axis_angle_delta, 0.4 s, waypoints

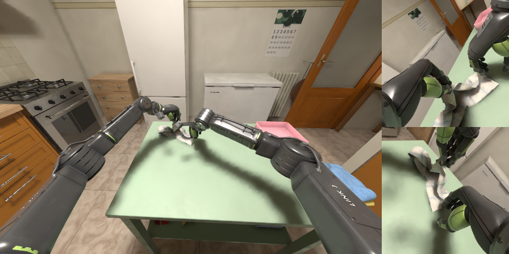R 632 1 854, 2 1 -100, 97 26 2, 30, tips 15 25 125, 21 69 126, 4 70 125, -13 70 122, -28 72 110. L 712 94 914, 23 -25 -94, -64 69 -34, 0, tips 15 -39 125, 22 -51 126, 7 -50 126, -13 -47 122, -28 -49 109. Base. Camera 112 3 1308, 81 2 -58, 2 -100 0

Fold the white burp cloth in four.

right position: 1.6 1.8 -1.5; rotation: -0.04 -0.02 -1.00 3.4; gripper: 3.0; thumb: 0.0 0.0 0.0; index: 0.0 0.0 0.0; middle: 0.0 -0.1 0.0; ring: 0.0 0.0 0.0; little: 0.0 0.0 0.0
left position: 0.0 0.0 0.0; gripper: 0.0; thumb: 0.5 -4.4 -2.6; index: -0.3 2.5 -1.3; middle: -0.2 1.2 -0.6; ring: 0.0 0.0 0.0; little: 0.1 0.0 0.0
base: 0.0 0.0 0.0
